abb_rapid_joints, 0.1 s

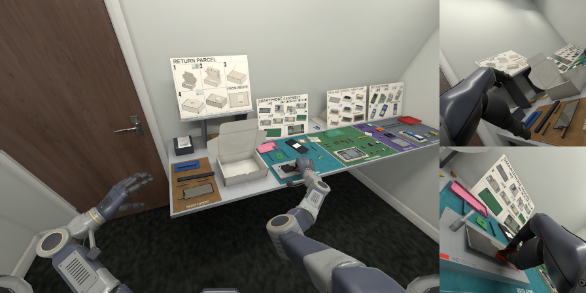R joints 2 43 64 49 53 -36 -113, 688 -443 45, 65 -23 -73, 75 5 65, 0, tips 13 31 125, 19 40 121, 6 45 63, -10 43 56, -22 41 51. L joints -2 6 59 100 88 -96 -77, 423 283 177, 65 -51 -57, -45 35 -82, 96, tips 15 12 123, 21 -106 124, 4 -106 125, -13 -107 122, -28 -104 102. Torso joints 645. Base. Head 0 40. Camera 108 2 665, 77 0 -64, 0 -100 0
T_ROB_R: MoveAbsJ [1.5,42.5,64.3,48.7,53.0,-36.4,-113.0], vmax, fine, tool0;
T_ROB_R: g_MoveTo 0.0;
T_ROB_R: Set_thumb [13.3,31.0,124.9];
T_ROB_R: Set_index [18.6,40.0,121.2];
T_ROB_R: Set_middle [6.3,44.8,62.8];
T_ROB_R: Set_ring [-10.0,43.0,56.2];
T_ROB_R: Set_little [-21.8,41.4,50.8];
T_ROB_L: MoveAbsJ [-1.7,6.5,58.8,99.6,87.9,-95.7,-76.7], vmax, fine, tool0;
T_ROB_L: g_MoveTo 96.0;
T_ROB_L: Set_thumb [15.1,12.0,123.1];
T_ROB_L: Set_index [21.1,-105.7,124.2];
T_ROB_L: Set_middle [4.0,-106.2,125.3];
T_ROB_L: Set_ring [-12.5,-106.9,121.5];
T_ROB_L: Set_little [-28.1,-104.4,102.2];
Set_torso [645.2];
Set_base [0.0,0.0,0.0];
Set_head [-0.1,40.1];

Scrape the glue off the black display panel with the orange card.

T_ROB_R: MoveAbsJ [1.9,40.3,64.4,51.5,54.8,-39.7,-113.0], vmax, fine, tool0;
T_ROB_R: g_MoveTo 0.5;
T_ROB_R: Set_thumb [18.4,58.5,115.5];
T_ROB_R: Set_index [20.9,30.6,116.0];
T_ROB_R: Set_middle [6.3,44.9,62.7];
T_ROB_R: Set_ring [-10.2,42.4,56.0];
T_ROB_R: Set_little [-21.4,41.4,50.7];
T_ROB_L: MoveAbsJ [-1.7,6.3,58.8,99.9,88.0,-95.7,-76.6], vmax, fine, tool0;
Set_base [1.2,0.0,0.2];
Set_head [-0.1,40.0];
